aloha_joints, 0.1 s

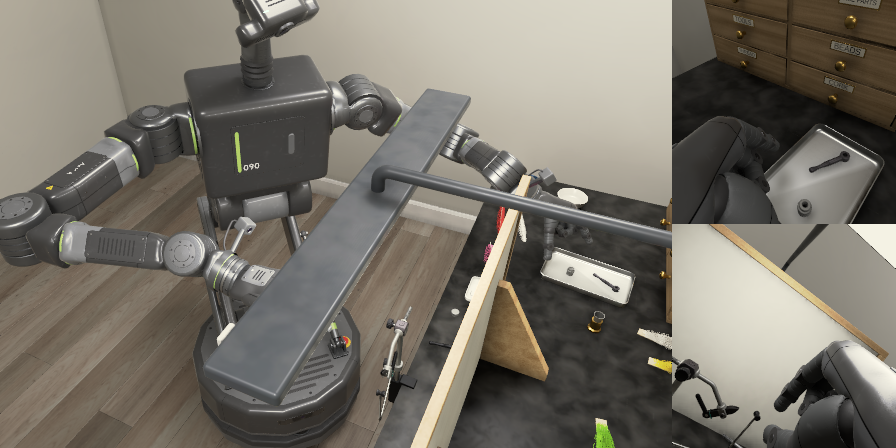R joints 96 49 -86 109 -136 21 -133, 593 -49 953, 43 48 -77, 57 52 64, 5, tips 15 32 125, 16 61 126, 7 44 75, -10 40 66, -22 39 59. L joints -1 59 20 118 18 -90 116, 448 567 818, 60 6 -80, 11 -99 0, 71, tips 15 12 123, 15 -106 124, 6 -43 74, -10 -41 66, -21 -39 60. Torso joints 172. Camera 1148 -219 1597, -74 27 -61, 34 94 0
[-0.025, 1.027, 0.348, 2.062, 0.308, -1.563, 2.027, 0.74, 0.015, 0.012, 0.123, 0.015, -0.106, 0.124, 0.006, -0.043, 0.074, -0.010, -0.041, 0.066, -0.021, -0.039, 0.060, 1.677, 0.862, -1.496, 1.905, -2.367, 0.360, -2.314, 0.05, 0.015, 0.032, 0.125, 0.016, 0.061, 0.126, 0.007, 0.044, 0.075, -0.010, 0.040, 0.066, -0.022, 0.039, 0.059, 0.172]

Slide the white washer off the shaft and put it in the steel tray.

[-0.090, 1.002, 0.464, 2.128, 0.360, -1.562, 1.980, 0.66, 0.015, 0.004, 0.125, 0.015, -0.099, 0.125, 0.006, -0.044, 0.074, -0.010, -0.041, 0.065, -0.022, -0.039, 0.060, 1.677, 0.863, -1.494, 1.908, -2.368, 0.361, -2.313, 0.05, 0.016, 0.032, 0.125, 0.017, 0.061, 0.126, 0.007, 0.044, 0.075, -0.010, 0.040, 0.066, -0.021, 0.039, 0.059, 0.172]
